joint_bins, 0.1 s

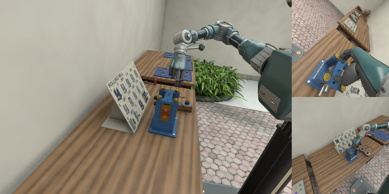R joints 124 64 -123 113 -49 57 127, 438 -152 1034, 1 0 -100, 6 100 0, 46, tips 15 17 124, 24 78 125, 7 78 126, -10 40 66, -22 40 59. Torso joints 683. Base. Camera 533 618 1362, 7 -87 -49, -99 -12 8

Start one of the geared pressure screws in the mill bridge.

122 127 132 134 132 137 107 122 128 128 128 128 128 128 128 128 128 128 128 128 128 128 128 128 128 128 128
